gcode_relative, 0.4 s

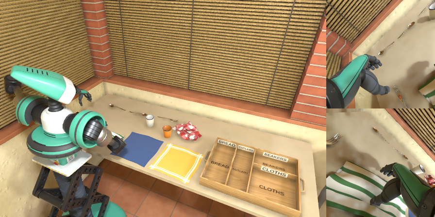R 392 102 853, 0 1 -100, 100 0 0, 90, tips 15 -6 124, 21 99 126, 4 100 126, -13 100 122, -28 100 105. L 494 284 996, 1 -1 -100, -99 16 -1, 69, tips 15 -5 124, 21 -89 125, 4 -89 125, -13 -90 122, -28 -92 108. Base. Camera -626 -960 1915, 76 37 -54, 44 -90 -1

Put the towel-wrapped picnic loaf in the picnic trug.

T1 G91 G1 X0.4 Y-0.5 Z-6.3
T2 G91 G1 X0.0 Y0.0 Z0.0 A0.0 B0.0 C0.0 S69.5
